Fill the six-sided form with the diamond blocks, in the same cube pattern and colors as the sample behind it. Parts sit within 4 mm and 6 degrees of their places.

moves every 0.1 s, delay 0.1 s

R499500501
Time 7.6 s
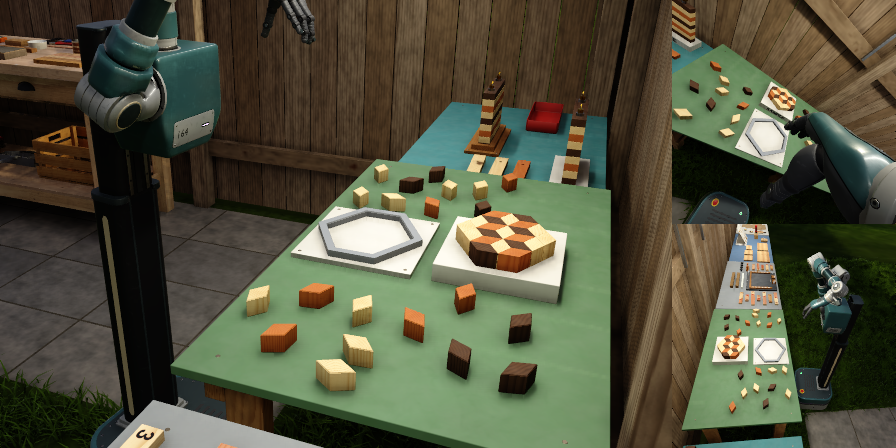C525 R474559630500600501588500453096t515488623i521606624m504606625r487607622l472604602e435507560

hold
Ri501500500r500489501l500498501
Ri502500500m501500500r500458494l502476507
Ri502500500m502500500r502437467l506446496
Rm502500500r503451448l507440468
Rl505463455
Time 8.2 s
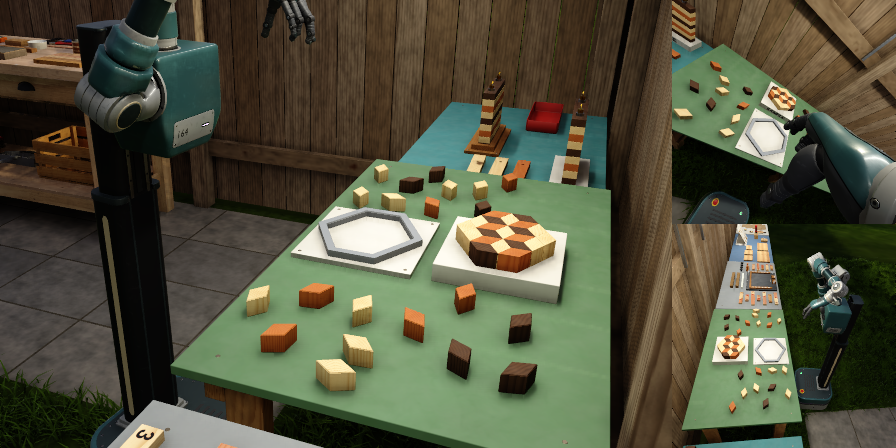C525 R475559631500600501588500453096t515488623i523605624m505606625r488561612l474575609e435507560

Rl501490466
Rl500500486
Rr500500495l500501494
B500499503
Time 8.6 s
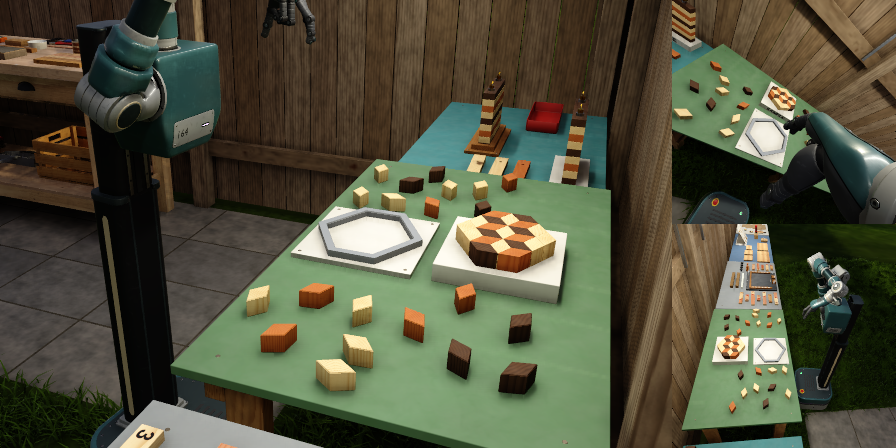C525 R475559631500600501588500453096t515488623i523606624m506606625r490540571l478538563e435507560

B500495511
B499491523
B499485535
B498481546
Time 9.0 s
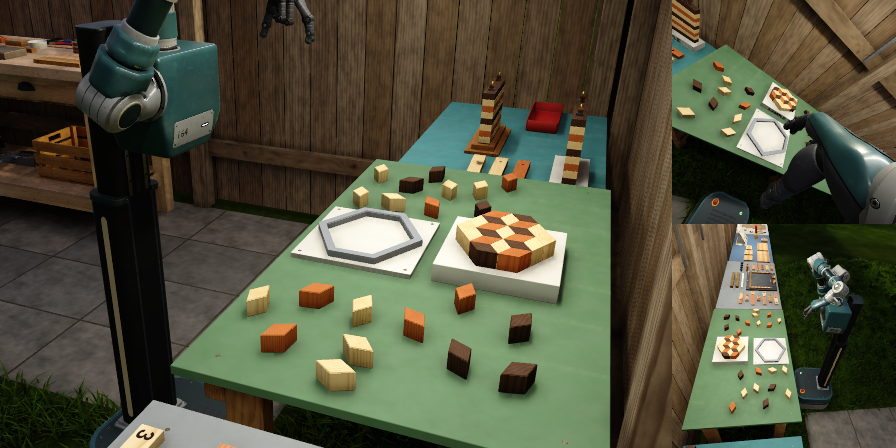C525 R473559632500600501590500456096t515488623i523606624m506606625r490540566l479539560e436507560

B498476555
B498473564
B499470571
B499468577
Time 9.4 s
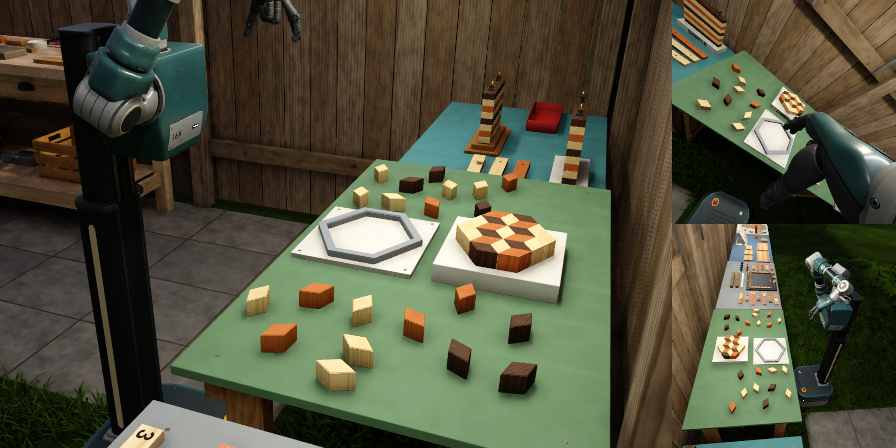C525 R464559635500600501595500470096t515488623i523606624m506606625r490540566l479539560e438507558

B499467581
B499466583
B499465584
B499465583
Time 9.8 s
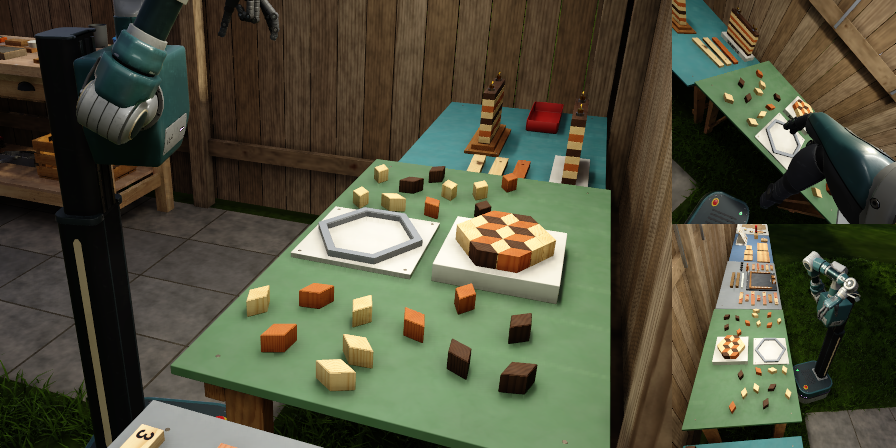C525 R450559636500600501600500492096t515488623i523606624m506606625r490540566l479539560e442507557

B499467581
B499469577
B498471571
B498474563
